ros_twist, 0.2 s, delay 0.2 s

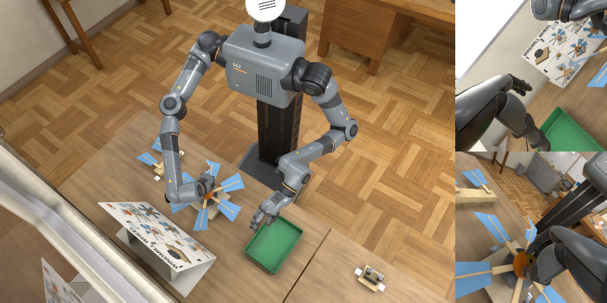R 507 -35 108, 0 1 -100, -97 -24 0, 21, tips 17 28 123, 25 66 124, 6 65 124, -13 40 59. L 527 263 177, 41 3 -91, -86 35 -37, 96, tips 17 13 122, 29 -106 123, 6 -107 125, -13 -41 67. Base. Camera 948 499 1397, -42 -36 -83, -52 85 -10

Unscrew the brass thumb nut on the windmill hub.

right_twist: {linear: {x: -0.003, y: 0.000, z: 0.001}, angular: {x: -0.01, y: -0.01, z: 1.89}}
right_gripper: {position: 0.007}
right_thumb: {thumb_x: 0.000, thumb_y: 0.000, thumb_z: 0.000}
right_index: {index_x: 0.000, index_y: 0.000, index_z: 0.000}
right_middle: {middle_x: 0.000, middle_y: 0.000, middle_z: 0.000}
right_ring: {ring_x: 0.000, ring_y: 0.000, ring_z: 0.000}
left_twist: {linear: {x: 0.000, y: 0.000, z: 0.000}, angular: {x: 0.00, y: 0.00, z: 0.00}}
left_gripper: {position: 0.096}
left_thumb: {thumb_x: 0.000, thumb_y: 0.000, thumb_z: 0.000}
left_index: {index_x: 0.000, index_y: 0.000, index_z: 0.000}
left_middle: {middle_x: 0.000, middle_y: 0.000, middle_z: 0.000}
left_ring: {ring_x: 0.000, ring_y: 0.000, ring_z: 0.000}
cmd_vel: {linear: {x: 0.000, y: 0.000}, angular: {z: 0.00}}
